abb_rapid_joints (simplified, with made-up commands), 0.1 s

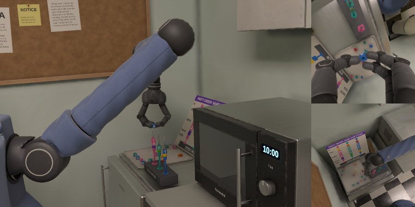R joints -5 130 9 110 -71 38 41, 590 -572 190, 4 5 -100, 13 99 6, 6, tips 0 -17 159, 15 15 160, -15 8 159. Torso joints 481. Base. Camera -1040 -617 597, 98 2 -18, 1 -100 -5
MoveAbsJ [-5.3,129.7,8.8,110.5,-71.3,38.5,40.8], v10, fine, tool0;
g_MoveTo 6.4;
Set_thumb [0.0,-17.0,158.5];
Set_index [15.2,15.4,160.3];
Set_middle [-15.2,8.4,159.1];
Set_torso [480.6];
Set_base [0.0,0.0,0.0];

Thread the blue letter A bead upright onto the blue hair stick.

MoveAbsJ [1.9,129.3,5.0,113.2,-75.6,40.2,36.9], v400, fine, tool0;
g_MoveTo 3.5;
Set_thumb [0.0,-15.0,157.5];
Set_index [15.2,12.8,159.1];
Set_middle [-15.2,8.3,159.1];
